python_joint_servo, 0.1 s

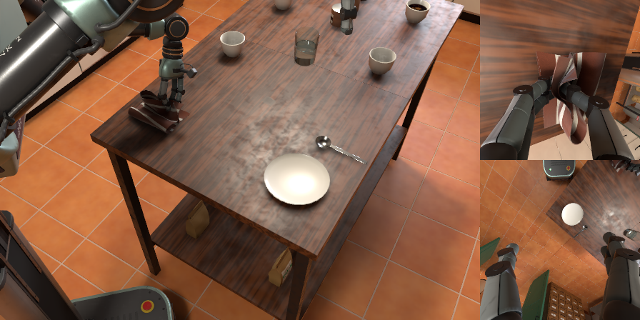R joints 111 -20 5 8 -114 -68, 623 -14 592, 0 0 -100, 0 100 0, 126, tips 0 -75 146, 12 74 147, -12 74 147. L joints 0 38 75 57 -94 35, 353 424 36, -20 -34 -92, -66 -65 39, 0, tips 0 8 146, 12 -6 148, -12 -7 147. Torso joints 941. Camera 357 -608 951, 13 64 -76, 98 -21 -1
right.servo_j([1.932, -0.356, 0.089, 0.135, -1.997, -1.180])
right.gripper.move(0.126)
right.move_thumb(0.000, -0.075, 0.146)
right.move_index(0.012, 0.074, 0.147)
right.move_middle(-0.012, 0.074, 0.147)
left.servo_j([0.006, 0.663, 1.308, 0.989, -1.638, 0.613])
left.gripper.move(0.000)
left.move_thumb(0.000, 0.008, 0.146)
left.move_index(0.012, -0.006, 0.148)
left.move_middle(-0.012, -0.007, 0.147)
torso.move(0.941)

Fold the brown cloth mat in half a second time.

right.servo_j([1.929, -0.356, 0.094, 0.134, -1.999, -1.180])
left.servo_j([0.002, 0.662, 1.309, 0.990, -1.634, 0.614])
left.gripper.move(0.008)
left.move_thumb(0.000, 0.022, 0.146)
left.move_index(0.012, -0.023, 0.148)
left.move_middle(-0.012, -0.023, 0.147)
